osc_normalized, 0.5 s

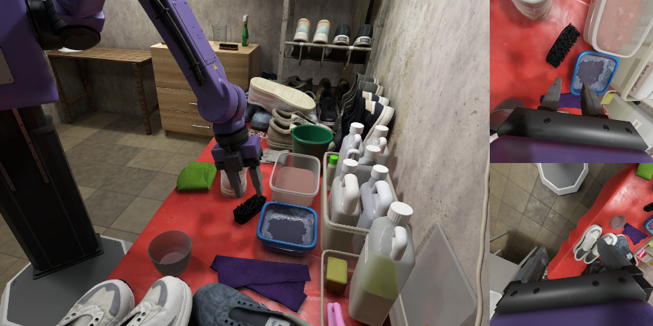R 424 10 447, 0 0 -100, 0 100 0, 94. L 497 483 123, 19 21 -96, 66 69 28, 38. Camera 908 212 510, -71 45 -54, 52 85 2

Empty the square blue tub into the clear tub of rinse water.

[0.000, 0.000, 0.000, 0.000, 0.000, 0.000, -1.00, 0.055, 0.031, -0.065, -0.002, 0.002, -0.011, 0.25]
